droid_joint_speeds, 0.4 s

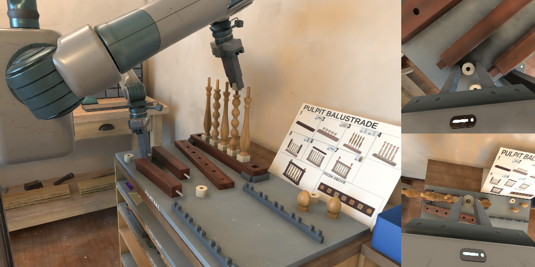R joints 118 6 -108 80 -81 75 71, 712 46 332, 37 0 -93, 0 -100 1, 34. L joints 98 51 -125 139 -117 64 64, 427 229 34, 12 -7 -99, -50 -87 0, 49. Torso joints 752. Base. Camera 32 -869 497, 48 82 -30, 87 -50 3

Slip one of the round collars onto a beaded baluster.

[-0.04, 0.00, -0.03, 0.04, -0.05, -0.04, 0.05, 0.83, 0.00, 0.00, 0.00, 0.00, 0.00, 0.00, 0.00, 0.62, 0.000, 0.000, 0.000, 0.000]
